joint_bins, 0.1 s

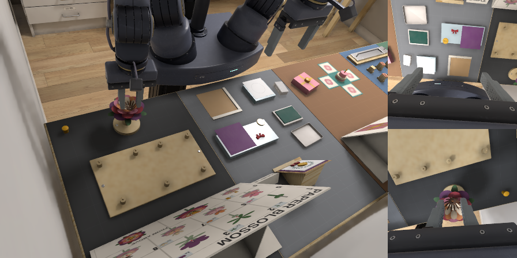R joints 26 1 -5 123 -24 47 -6, 292 -386 136, 1 -1 -100, -17 -98 0, 30. L joints -44 24 -2 88 -14 82 46, 377 -5 308, 0 0 -100, 0 -100 0, 110. Torso joints 502. Base. Camera 753 -570 677, -47 43 -77, 47 86 20

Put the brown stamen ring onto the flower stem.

130 125 126 133 128 127 129 65 128 128 128 128 128 128 128 255 128 128 128 128
